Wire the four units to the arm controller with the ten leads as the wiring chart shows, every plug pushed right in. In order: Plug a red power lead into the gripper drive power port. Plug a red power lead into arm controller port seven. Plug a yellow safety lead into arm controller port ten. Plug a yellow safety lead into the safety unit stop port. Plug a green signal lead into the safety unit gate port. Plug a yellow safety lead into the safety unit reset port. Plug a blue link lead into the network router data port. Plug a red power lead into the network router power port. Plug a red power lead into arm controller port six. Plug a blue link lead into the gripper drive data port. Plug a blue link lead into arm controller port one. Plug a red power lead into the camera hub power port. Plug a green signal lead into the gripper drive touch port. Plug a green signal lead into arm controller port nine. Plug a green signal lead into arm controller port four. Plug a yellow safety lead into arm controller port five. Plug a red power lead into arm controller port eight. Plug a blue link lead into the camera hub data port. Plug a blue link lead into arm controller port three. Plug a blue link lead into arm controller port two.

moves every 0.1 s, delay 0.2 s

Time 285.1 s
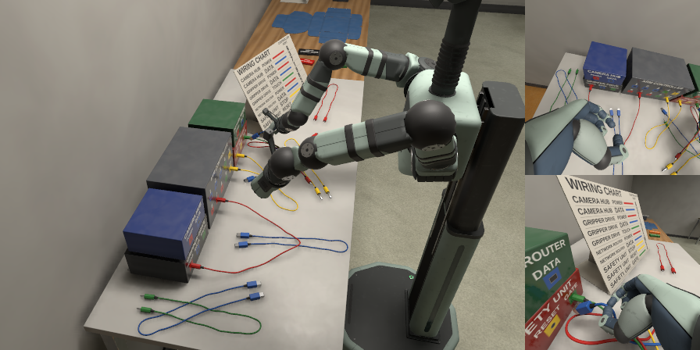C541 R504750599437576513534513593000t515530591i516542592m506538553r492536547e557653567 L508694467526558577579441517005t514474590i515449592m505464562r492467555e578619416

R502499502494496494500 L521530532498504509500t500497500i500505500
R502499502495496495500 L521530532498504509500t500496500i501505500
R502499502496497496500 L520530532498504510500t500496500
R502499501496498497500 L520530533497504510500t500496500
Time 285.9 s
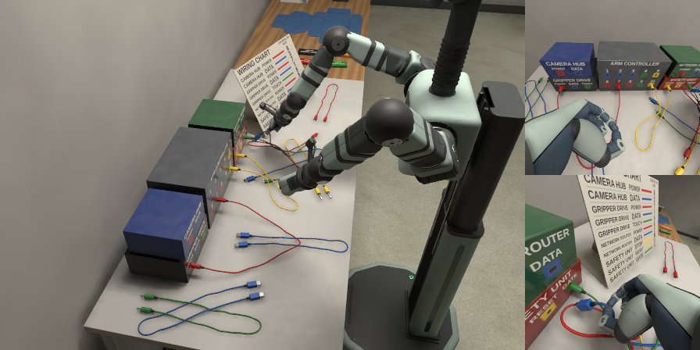C541 R505750599447585497527521594000t515530591i516542592m506538553r492536547e559648574 L524722496517569570594467509000t515467591i516457592m505464562r492467555e557626430

L507524538499503509500m501500498r500500498
L507525538499502509500i501504498m501500497r500500497
L507525537499502509500
L507524538499503509500m500500498
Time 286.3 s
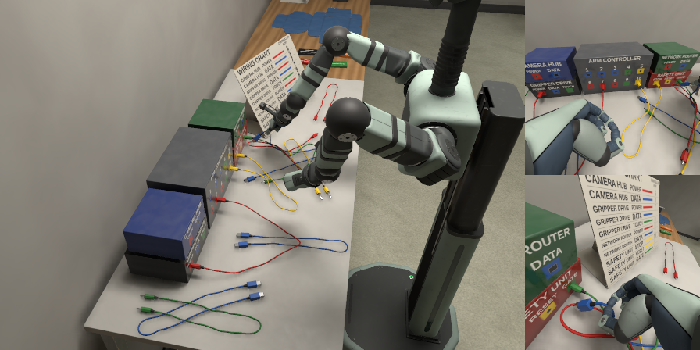C541 R505750599447585497527521594000t515530591i516542592m506538553r492536547e559648574 L527734513511572568598480505000t514467590i516458591m505464561r492466554e542636449

L507524538499503509500m500500498r500499499
L507524537499502509500r500499499
L507521537499502507500r500499499
L505516536500501505500
